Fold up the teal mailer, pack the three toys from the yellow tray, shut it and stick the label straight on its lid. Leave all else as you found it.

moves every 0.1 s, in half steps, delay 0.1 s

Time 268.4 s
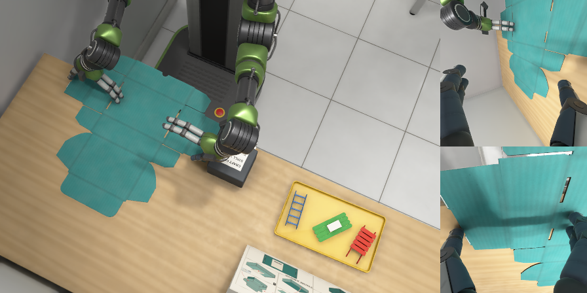C571 R408866427496599484590497457126t500410636i512591635m488592635e438806514 L480827366418547533538587469126t500584640i512417641m488417641e533799438

R595480496461502517500t500498498 L487530462512504516500
R624490496449502521500t500497498 L485530462510504515500
R634496495445502523500 L487530464510504515500
R636498496443502523500 L486530466510504513500
R634500493443502523500t500499500 L484532468510504513500
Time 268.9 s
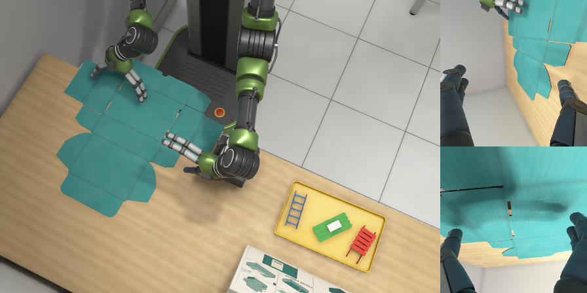C571 R432863425481586452590496457126t500408634i512592635m488592635e438807528 L477834358414534539526594476126t500584640i512417641m488417641e532792426

R626504492447502521500 L483532476508504513500
R610508494453500520500 L484530484506504513500
R575516496468500512500 L482528498506504513500
R538522501 L481526506504504513500
R512524502 L478526515502506512500
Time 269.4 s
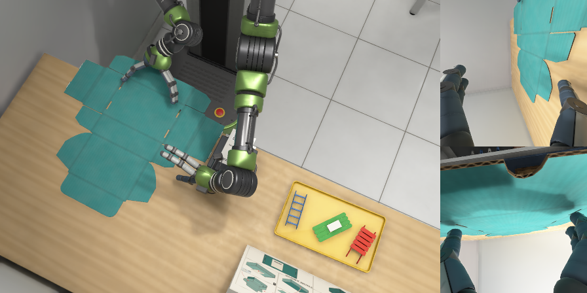C571 R452865423470564429590495457126t500407634i512592635m488592635e438807525 L473841355413522544515597481126t500584640i512417641m488417641e530784415

R500522502 L471522520502504512500
R498514502 L456516528504502515500
L441512537504500517500
L426508543506498519500
R498502502 L421504546506498519500
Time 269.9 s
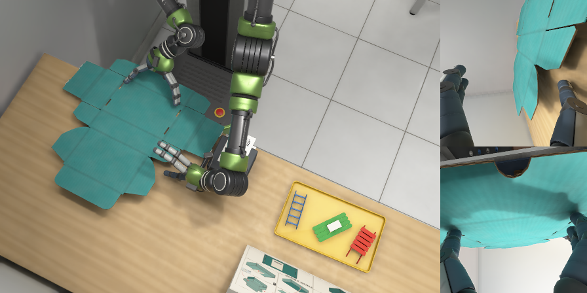C571 R453868423470564429590495457126t500406633i512592635m488592635e438807524 L463844360412510546503599484126t500584640i512417641m488417641e527783414

L417502548506496517500
R498500502 L424502544506496513500
R498492502t500501501 L448502529
R498484502
R496478497t500501500 L494498503502498500500
